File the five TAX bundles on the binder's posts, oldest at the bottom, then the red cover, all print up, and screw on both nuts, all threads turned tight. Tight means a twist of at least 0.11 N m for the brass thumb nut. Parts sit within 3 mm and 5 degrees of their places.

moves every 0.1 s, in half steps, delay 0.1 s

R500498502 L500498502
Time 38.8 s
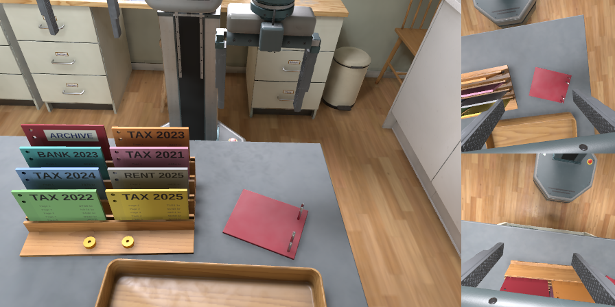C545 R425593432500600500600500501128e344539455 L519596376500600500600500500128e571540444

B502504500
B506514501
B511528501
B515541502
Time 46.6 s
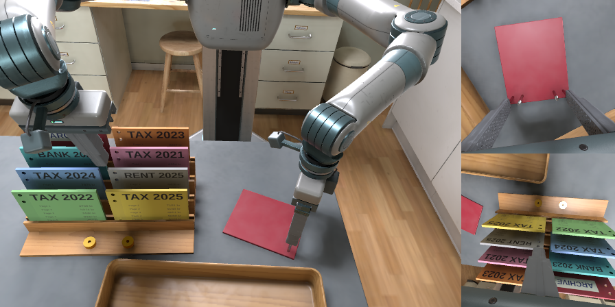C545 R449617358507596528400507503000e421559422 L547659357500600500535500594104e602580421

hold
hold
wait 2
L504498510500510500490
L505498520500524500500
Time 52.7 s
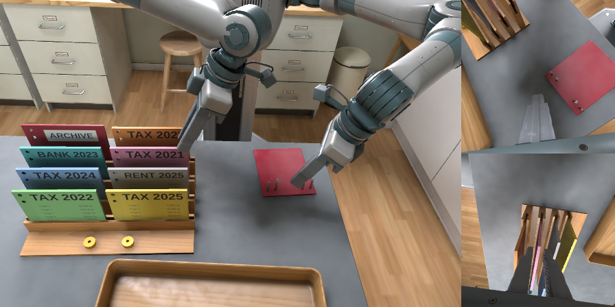C545 R482625377459591498506500400020e437551422 L544644372462592506538510592000e626578432

R484540503e492522492
R490522504
R494510502
hold
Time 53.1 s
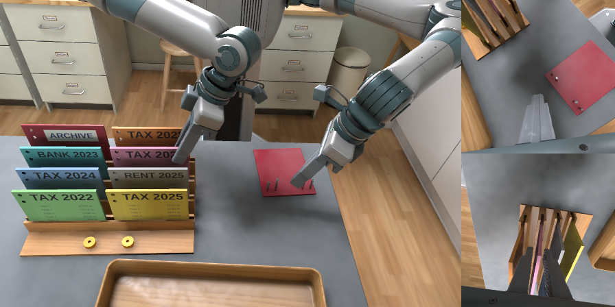C545 R480633377459591498506500400020e434554421 L544644372462592506538510592000e626578432

R498498502500500500480
hold
hold
hold
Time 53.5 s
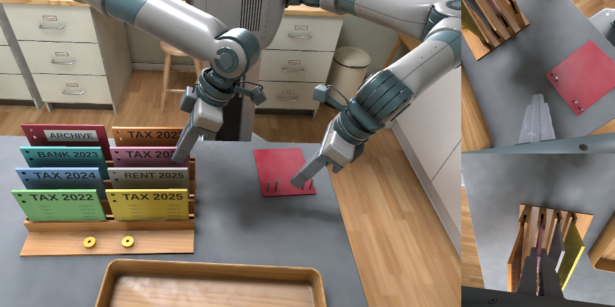C545 R479633377459591498506500400005e434554421 L544644372462592506538510592000e626578432

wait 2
R500478502
R500454502
R502426504498500498500
R508410508498498494500
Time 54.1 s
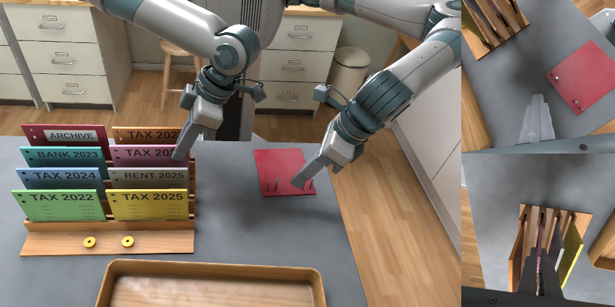C545 R479630377460591498506500400005e434553421 L544644372462592506538510592000e626578432

R525410519495490480500
R545420530494480464500
R556438539490470452500
R560452541490464448500
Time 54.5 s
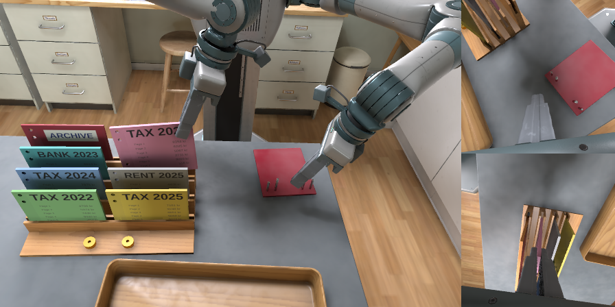C545 R484616379469595494511497401005e429545425 L544644372462592506538510592000e626578432

R560466541490460448500e411514522
R562478541490458450500e415528518
R560490543488454449500e413544516
R560498545486452451500
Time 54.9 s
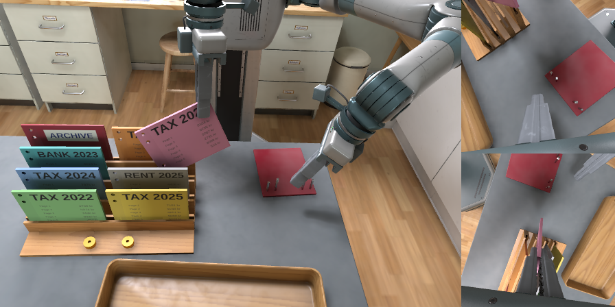C545 R494609386502599484530485406005e414546430 L544644372462592506538510592000e626578432

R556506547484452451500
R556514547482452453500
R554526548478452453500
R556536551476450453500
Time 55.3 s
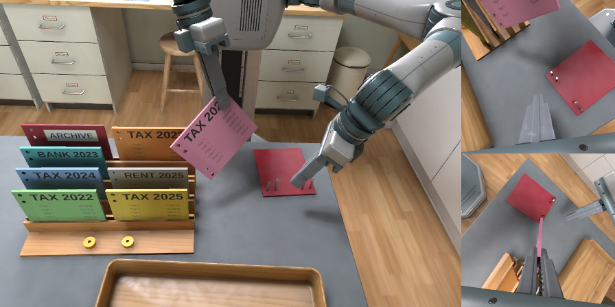C545 R504610393535592481548465420005e400556432 L544644372462592506538510592000e626578432

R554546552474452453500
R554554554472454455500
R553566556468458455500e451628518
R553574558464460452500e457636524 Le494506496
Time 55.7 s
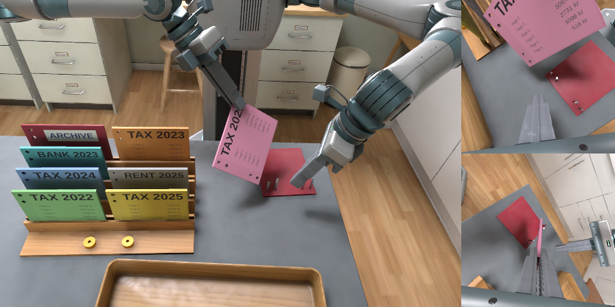C545 R514617402564575482555440442005e389575434 L544644372462592506538510592000e626578432

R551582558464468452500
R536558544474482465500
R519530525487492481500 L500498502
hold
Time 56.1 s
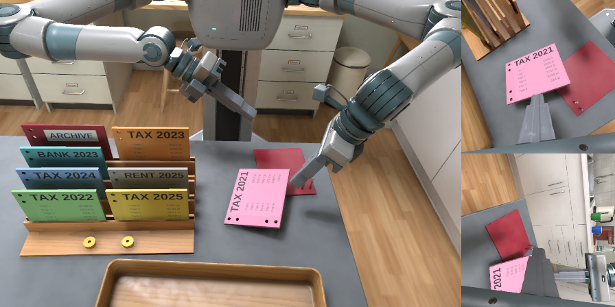C545 R522630411584552484545417467000e382598438 L544644372462593506538510592000e626578432

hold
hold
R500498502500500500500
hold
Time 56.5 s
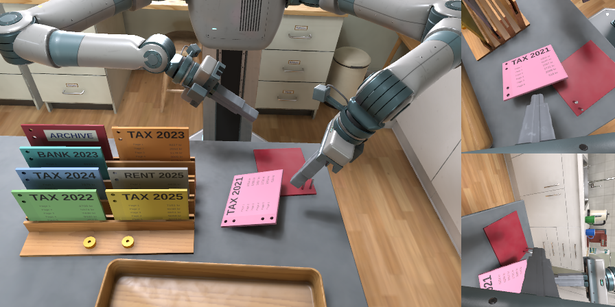C545 R523631412586549484543415469000e382600439 L544644372462592506538510592000e626578432

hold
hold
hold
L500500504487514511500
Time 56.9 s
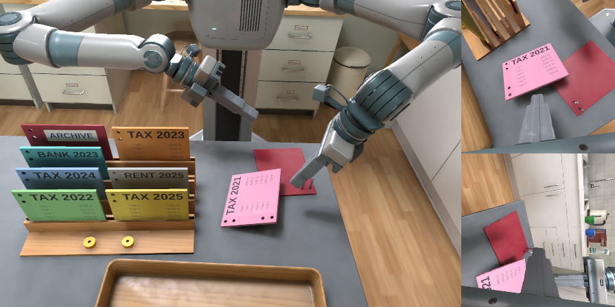C545 R523631412586549484543415469000e382600439 L544644372462593506538510592000e626578432

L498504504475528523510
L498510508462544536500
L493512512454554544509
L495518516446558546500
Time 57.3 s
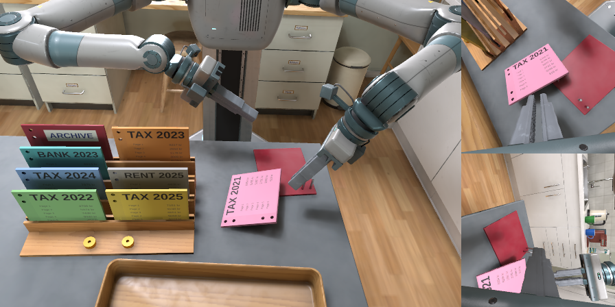C545 R523631412586549484543415469000e382600439 L544645372453588501549525584010e632583436

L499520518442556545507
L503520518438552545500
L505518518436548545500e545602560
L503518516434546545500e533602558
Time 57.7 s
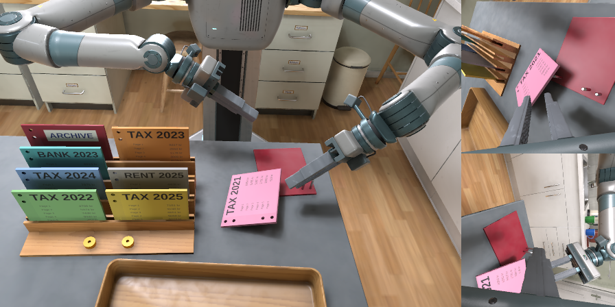C545 R523631412586549484543415469000e382600439 L543649375430571494560563550026e643600446

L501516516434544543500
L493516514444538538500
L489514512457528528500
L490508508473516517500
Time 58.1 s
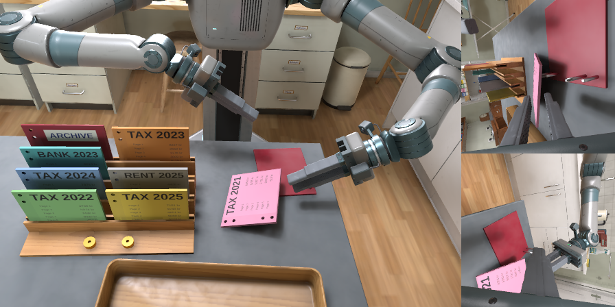C545 R523631412586549484543415469000e382600439 L544652377413548492548588506026e648617455

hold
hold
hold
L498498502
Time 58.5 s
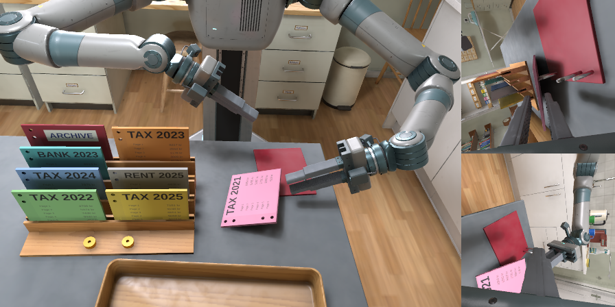C545 R523631412586549484543415469000e382600439 L543653378409541493541591492026e647623457

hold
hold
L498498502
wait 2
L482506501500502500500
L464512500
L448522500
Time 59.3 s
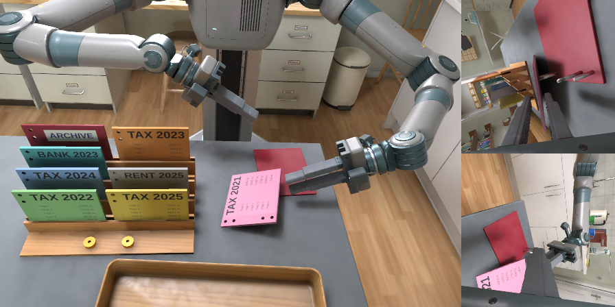C545 R523631412586549484543415469000e382600439 L542654378409541493541591492026e647623456

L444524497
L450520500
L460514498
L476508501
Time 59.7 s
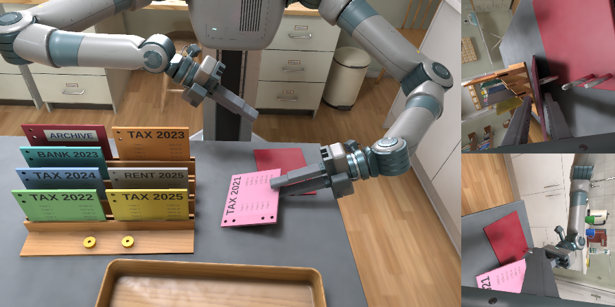C545 R523631412586549484543415469000e382600439 L533658377409541494541591492026e642626452

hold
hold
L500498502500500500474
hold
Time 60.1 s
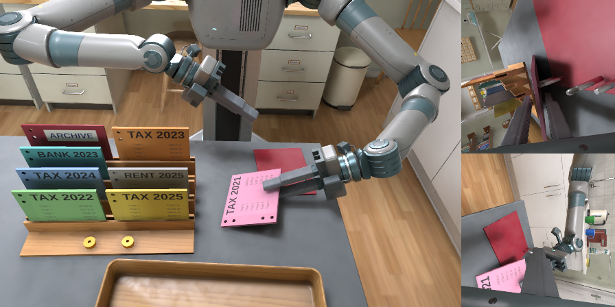C545 R523631412586549484543415469000e382600439 L530659377409541494541591492026e640627451

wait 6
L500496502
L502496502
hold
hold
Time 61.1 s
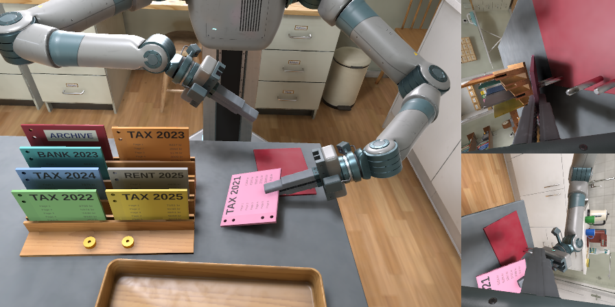C545 R523631412586549484543415469000e382600439 L530659377409541494541591492005e640627451

hold
R504506490501496514500 L500486502e500490496
R509514476503490530500 L502474504500498502500e506484498
R518520457504486548500 L511456517502494508500
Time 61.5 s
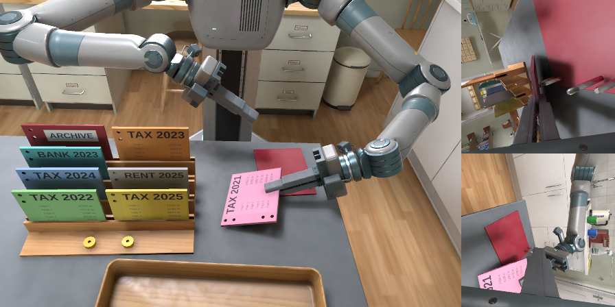C545 R523632411584552485546417469000e382599438 L530658377409541494541591492005e640627451

R523526443505482558500 L525450533503488516500
R529528427507482564500 L539456558507480528500
R532528415509480566500 L551468576508474536500
R534530407509480566500 L554486589510472541500
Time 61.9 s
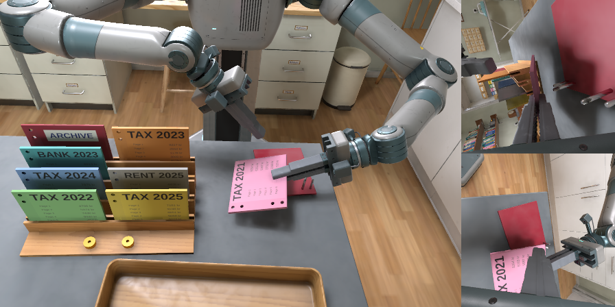C545 R527637400563578495574439473000e399585426 L535651383406531487532595498005e647625458

R534528407511480565500 L552496592508476538500
R530526413511480563500 L548504594507480532500
R524522423509480560500 L544504592507484528500
R517518437509480558500 L540500584505490522500
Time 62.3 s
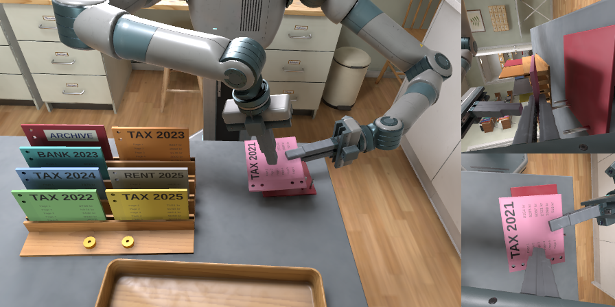C545 R533642384529595508594473481000e432576416 L544650399404512474511599506005e659633482

R510514448508482554500 L537498574505494516500e518522591
R504510462508484550500 L531500559503496512500e511522575
R499508474506486544500 L526506545504498508500e501528562
R495504486502488534500 L517508531502500506500e494528542
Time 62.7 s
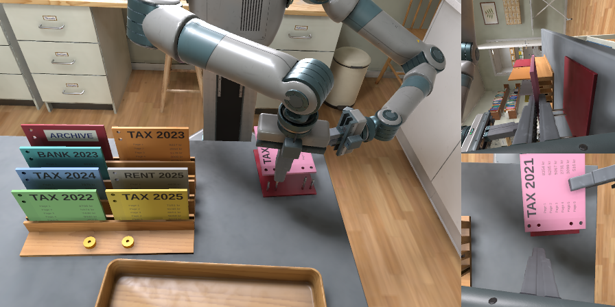C545 R536644375496599516600505492000e467574416 L551651411405503469500600510005e663637499

R494502494501492522500 Le493522522
hold
hold
hold
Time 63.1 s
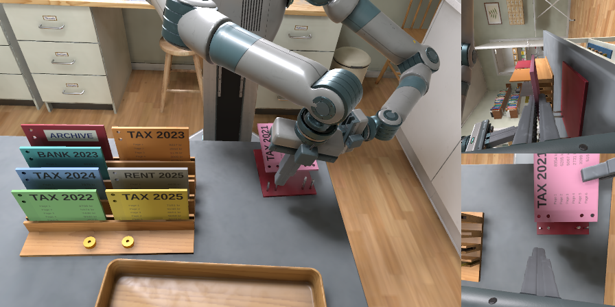C545 R535644373483597517598517496000e483576420 L553652414405502470499599510005e663640505

hold
hold
hold
R496498506
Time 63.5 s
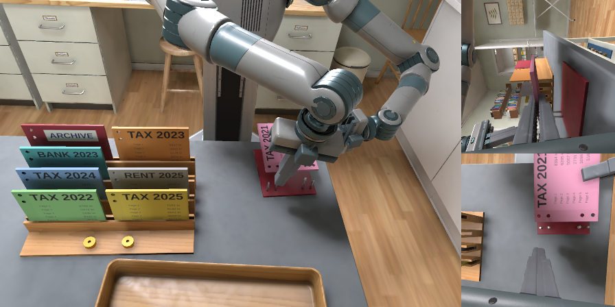C545 R536645373483597517598518496000e484576420 L553652414405502470499599510005e663640505

hold
hold
hold
hold
L499500486500498500500e488516491
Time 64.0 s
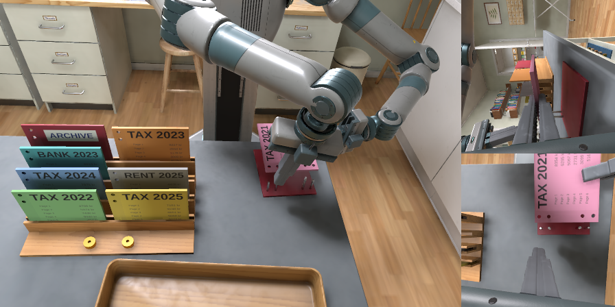C545 R535645374483597517598518496000e483576420 L552652414405502470499599510005e663640505

L499504470e481528485
L500506466e477534485
L499508474500498500500e478532489
L499506488e482526497
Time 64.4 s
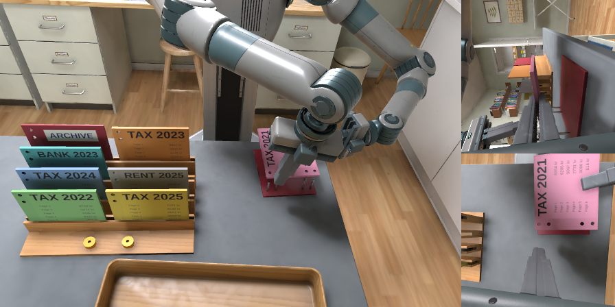C545 R535645374483597517598518496000e483576420 L553653409405502469499599510005e660644503

L498506496e486522501
L498508502e490518502
L498510502e490516502
L498514502
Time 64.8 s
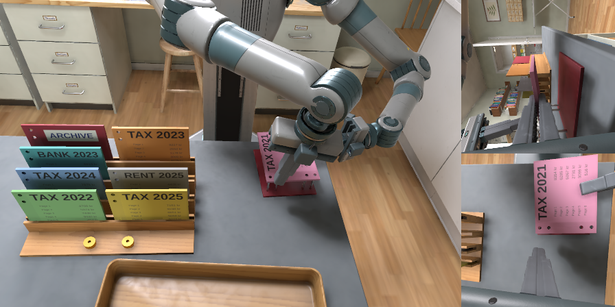C545 R535645374483597517598518496000e483576420 L553655408405502468499599510005e658647503

L498518502498500500500
L498522502
L498522502496500500500
L498518502
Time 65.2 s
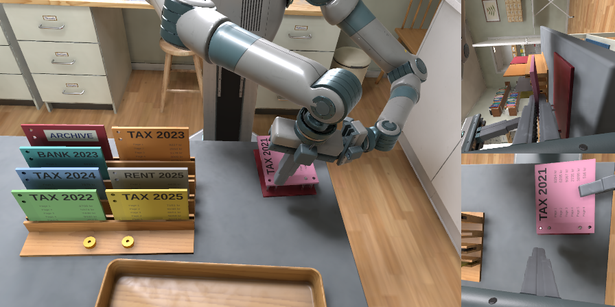C545 R535645374483597517598518496000e483576420 L553658408405502468499600510005e657650504

L498512502
hold
hold
hold
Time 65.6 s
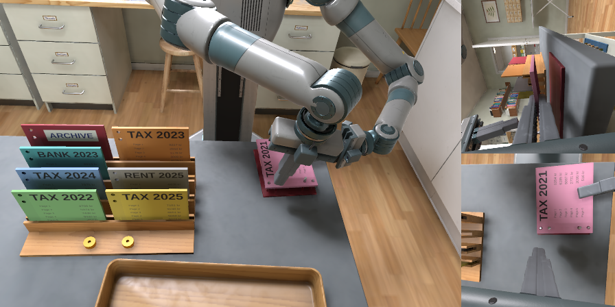C545 R535645374483597517598518496000e483576420 L553661408405501468499600509005e655652505

R470484495498504500500 L498498502500500500511
R443470485494510502510 L498498502500500500521
R409456472488520503507
R393454465484530505508 L498498502
R384454459478540507500 L510498506
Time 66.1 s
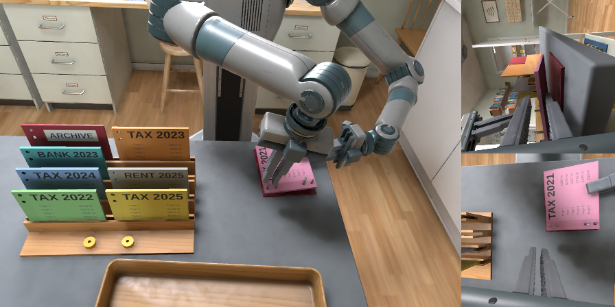C545 R528641371483597514598519491006e475572418 L553661408405501468499600509026e655652505

R382460457474546509505 L524498511
R378464456471550511500e410456502 L541496516e511494527
R378470456471550511503 L551494518e508498534
R374472456471550511500 L547490514506496502500e506500534
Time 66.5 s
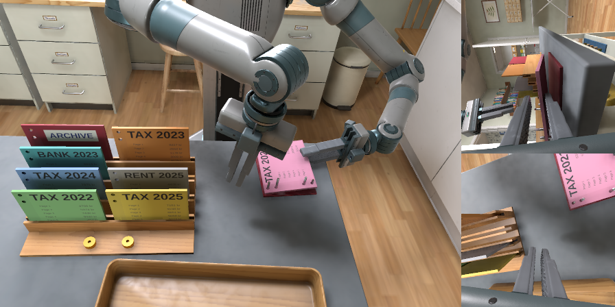C545 R508634363481598505591520463011e456564417 L556661409405502468499600509026e656651507

R374476458472548509504 L530484505516492505497e505498524
R372480462472550509500 L489476477538484512500e508486492
R371484464472550509500 L452472452555478515492e510472454
R379488472476548509500 L431470435562480511500e512460418
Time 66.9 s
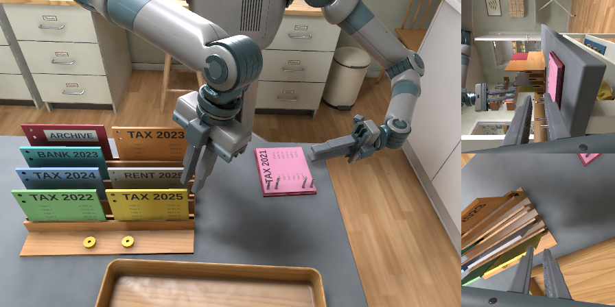C545 R486630356475597494574516435018e441558419 L562659410407502464495598518023e658649512

R389490479480544507500 L431472431560484503500e509450398
R400490488484540505500 L439474433554490496494e505440386
R408492496486538505503 L451474442549496488500e501434388
R414494500488538505500 L458474446543500484500e491438389
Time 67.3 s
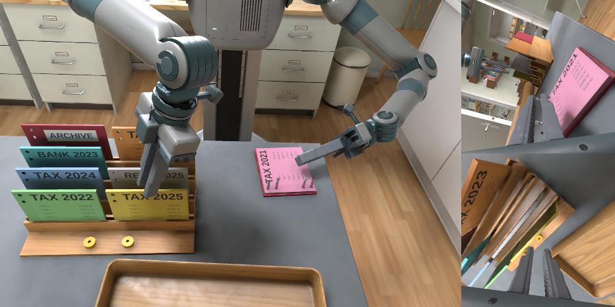C545 R466628351468594490553509416018e430556421 L550654398410513458488586550012e660642496

R418494504488540505500 L464476448539504478496e479450393
R415496512490546506500 L468476449539506470500e463462386
R413500522490552506500 L472476447542510460494e450454372
R423508527492548504500 L480476447542510452500e438440361
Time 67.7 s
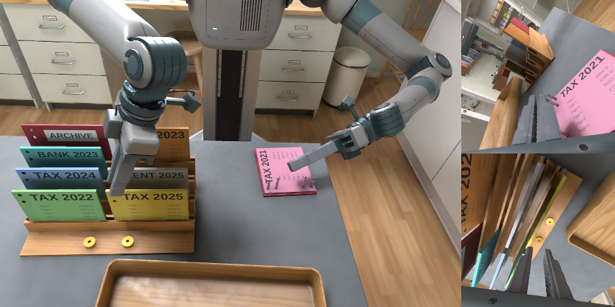C545 R454628351464593491534504406021e423554423 L545651390412529464496573568006e657633478

R441512525494538502500 L488478451540512446500
R465512518498522502500 L496480460539510444500
L504482466537510442500
L509486472535508440500
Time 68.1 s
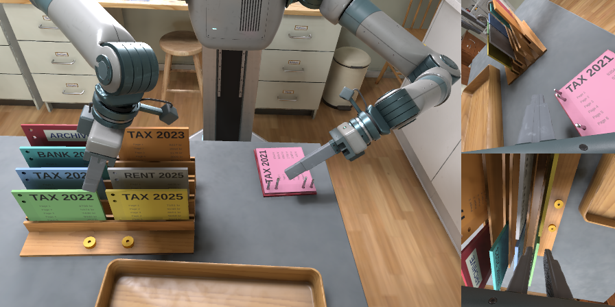C545 R441629355460592496508500400021e417555425 L541647381422560481519552583000e646621455

R500498504 L513488475533506439500
L513490475529502445500
L513490475522500455500
L509494482513500471500
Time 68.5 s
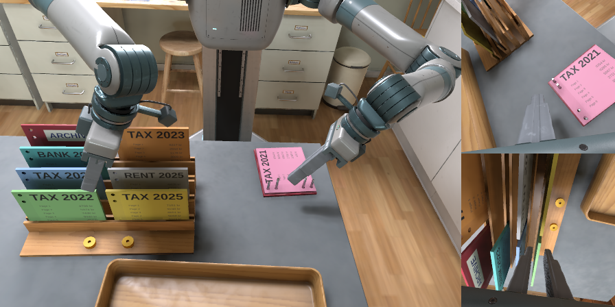C545 R440630355459591498506500400021e417555425 L543645374451587501538520590000e631606436

L504496492505500484500
hold
hold
hold
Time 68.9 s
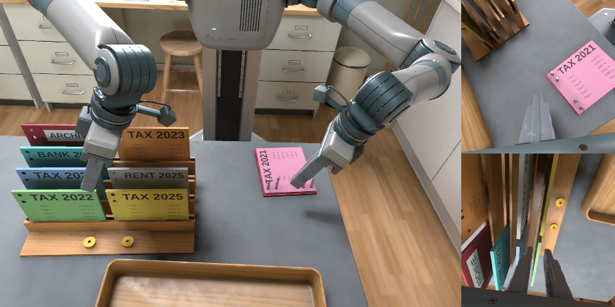C545 R440630355459591498506500400021e417555425 L544644372463593506540510591000e623600431

hold
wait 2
R500498500
hold
hold
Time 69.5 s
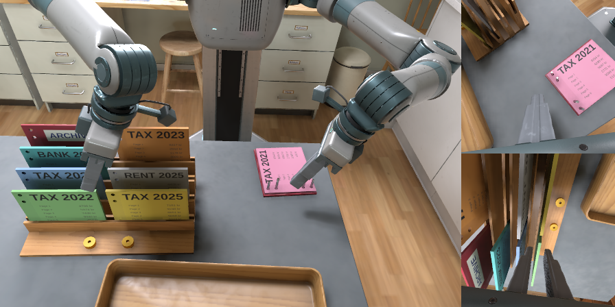C545 R440630355459591498506500400021e417555425 L544645372463593506540510591000e623601431

L500500502
hold
hold
R496516504
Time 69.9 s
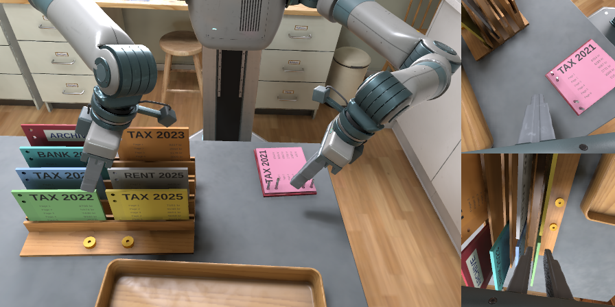C545 R440630355459591498506500400021e417555425 L544645372463593506540510591000e623601431

R490536504
R484554503
R480560501
R480552501
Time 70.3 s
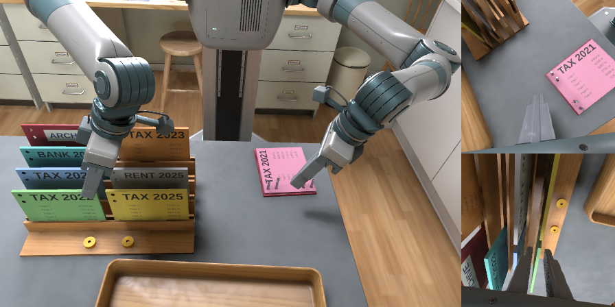C545 R439636355459591498506500400021e416557424 L544645372463593506540510591000e623601431

R484540501
R490520502
R496508502
hold
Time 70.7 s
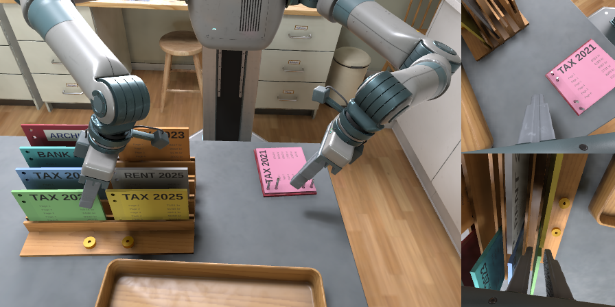C545 R436643355459591498506500400021e414562424 L544645372463593506540510591000e623601431

R500500504500500500479
hold
hold
R500498502
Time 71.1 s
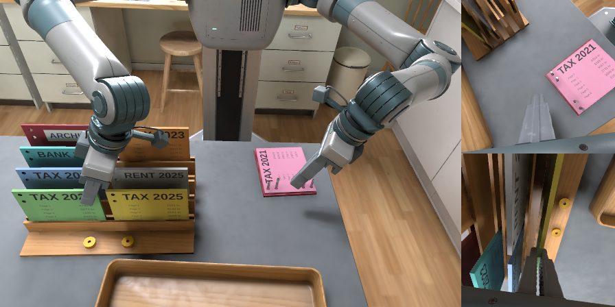C545 R436643355459591498506500400005e414562424 L544645372463593506540510591000e623601431

hold
hold
R500476502
R500454502
R498422502498500500500
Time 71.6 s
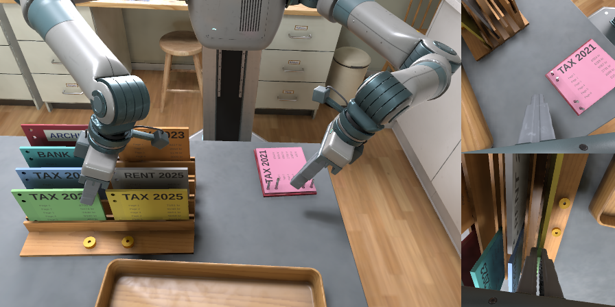C545 R436642355459591498506500400005e414562424 L544645372463593506540510591000e623601431

R498402500494500502500
R504382496480498505500
R512374493466494506500e490424534
R532380499458482502500
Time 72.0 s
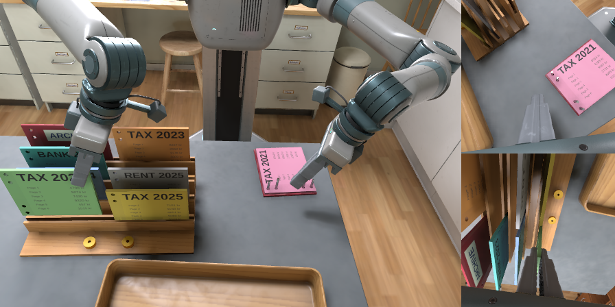C545 R436625354458591492506494400005e413554427 L544645372463593506540510591000e623601431

R549396512456470494500
R569420529461458484500
R580442544469452477500
R588460554475446471500 L498498502
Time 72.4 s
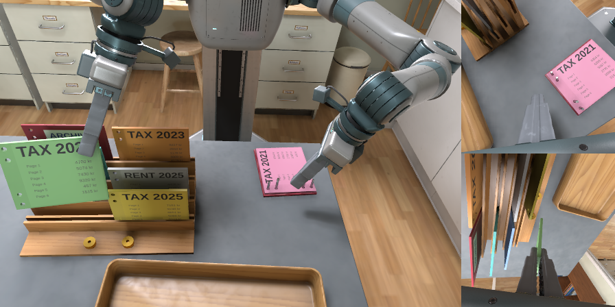C545 R446608356467586462523468408005e405541436 L544645372463593506540510591000e623601431

R593474562481444469500
R595484568485442467500e422524543
R599494573487442467500e428534537
R601500577490442465500e433544531
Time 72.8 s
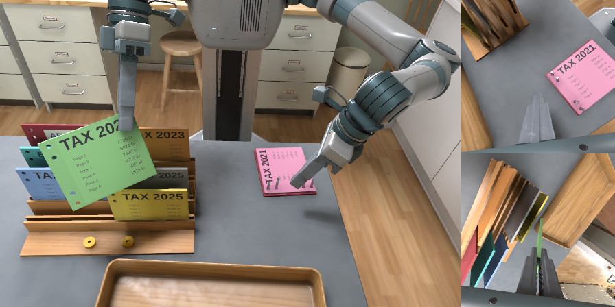C545 R461604367498584446544452424005e391542445 L544645372463593506540510591000e623601431

R602508581490442465500e437556525
R602514583492444464500e443562519
R604520587492444464500e449568514
R606524589492446462500e458574506
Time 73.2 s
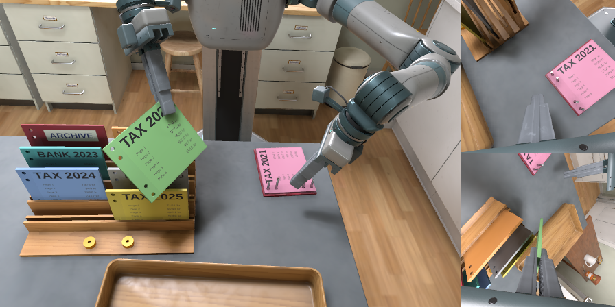C545 R479605380534577446555437445005e379550451 L544645372463593506540510591000e623601431

R608530591492446462500e466580498
R606538593492450460500e476586491
R604542593492452460500e487592483
R602548591490458459500e495600476
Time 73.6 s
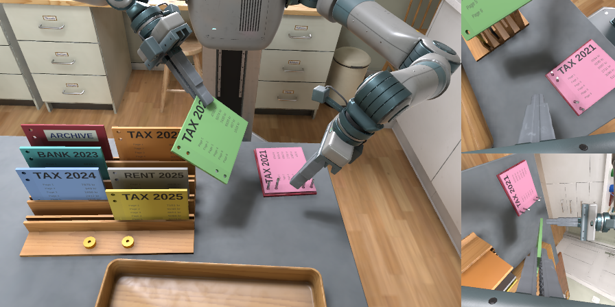C545 R497611396565563457553422466005e373562451 L544645372463593506540510591000e623601431

R598554589490462459500
R592558582492468462500e514620467
R585560576494472464500
R575562565493480468500
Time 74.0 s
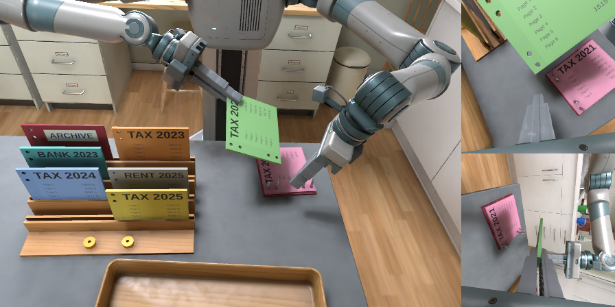C545 R514619410585543471539410481005e373580447 L544645372463593506540510591000e623601431

R567562557493486470500
R560560549493492472500
R552562540495498474500
R547564534497502476500
